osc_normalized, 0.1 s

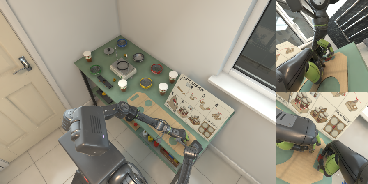R 523 -280 4, 0 5 -100, 100 -3 0, 4, tips 18 32 106, 19 58 108, 6 43 74, -10 40 66, -21 38 60. L 526 -229 10, 22 -56 -80, -31 73 -60, 0, tips 21 -44 80, 17 -48 125, 7 -44 75, -10 -40 66, -22 -38 60. Base. Camera -13 -353 1266, 40 43 -81, 71 -70 -3

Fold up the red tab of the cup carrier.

[-0.002, -0.004, 0.009, 0.063, -0.009, 0.000, 1.00, 0.000, 0.000, 0.000, 0.003, -0.010, 0.000, 0.000, 0.000, 0.000, 0.000, 0.000, 0.000, 0.000, 0.000, 0.000, 0.000, 0.000, 0.000, 0.000, 0.000, 0.000, 1.00, 0.000, 0.000, 0.000, 0.000, 0.000, 0.000, 0.000, 0.000, 0.000, 0.000, 0.000, 0.000, 0.000, 0.000, 0.000, 0.000, 0.000, 0.000]
